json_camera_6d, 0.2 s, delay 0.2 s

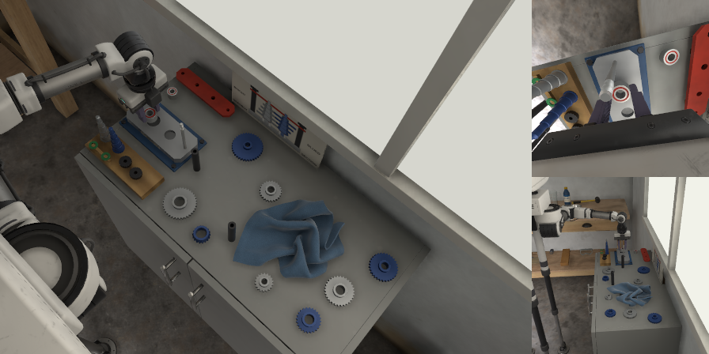R -289 -162 1190, -7 43 90, 66 -65 36, 33. Base. Camera 1081, 7 -44 -90
{"arm": {"position": [-0.289, -0.162, 1.190], "rotation": [-0.745, -0.625, 0.235, 0.663, -0.654, 0.365], "gripper": 0.033}, "base": [0.000, 0.000, 0.000]}

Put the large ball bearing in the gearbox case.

{"arm": {"position": [-0.285, -0.159, 1.189], "rotation": [-0.745, -0.624, 0.235, 0.663, -0.654, 0.365], "gripper": 0.000}, "base": [0.000, 0.000, 0.000]}
